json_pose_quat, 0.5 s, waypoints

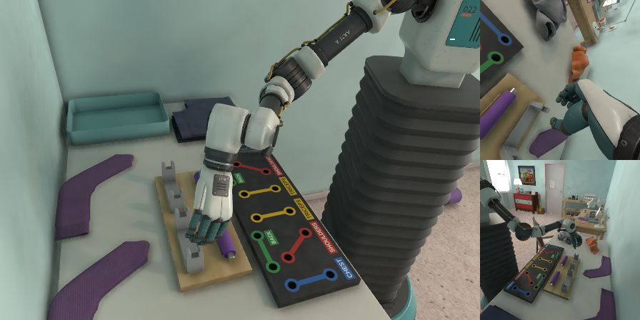R 469 -587 162, -7 -40 -91, 93 31 -21, 34, tips 15 22 124, 21 71 125, 4 72 125, -12 72 122, -28 75 109. Base. Camera 972 -514 706, -81 -1 -59, -7 100 7
{"arm": {"position": [0.469, -0.587, 0.162], "rotation": [0.088, 0.555, 0.805, -0.191], "gripper": 0.034, "thumb": [0.015, 0.022, 0.124], "index": [0.021, 0.071, 0.125], "middle": [0.004, 0.072, 0.125], "ring": [-0.012, 0.072, 0.122], "little": [-0.028, 0.075, 0.109]}, "base": [0.000, 0.000, 0.000]}

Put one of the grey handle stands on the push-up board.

{"arm": {"position": [0.469, -0.587, 0.124], "rotation": [0.089, 0.555, 0.805, -0.191], "gripper": 0.035, "thumb": [0.015, 0.022, 0.125], "index": [0.021, 0.070, 0.125], "little": [-0.028, 0.074, 0.109]}, "base": [0.000, 0.000, 0.001]}
